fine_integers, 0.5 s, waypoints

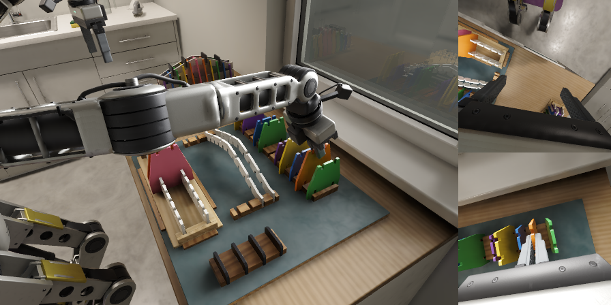R 653 -452 119, 40 -9 -91, -22 -98 0, 6. L 391 103 294, 0 0 -100, 0 100 0, 110. Base. Camera 179 -728 528, 48 63 -61, 77 -64 -5
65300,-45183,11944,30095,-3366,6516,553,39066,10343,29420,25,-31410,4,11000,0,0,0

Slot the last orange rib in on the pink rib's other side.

63439,-43761,19617,30088,-3343,6383,0,39045,10429,29436,26,-31425,-3,11000,-44,4,-3
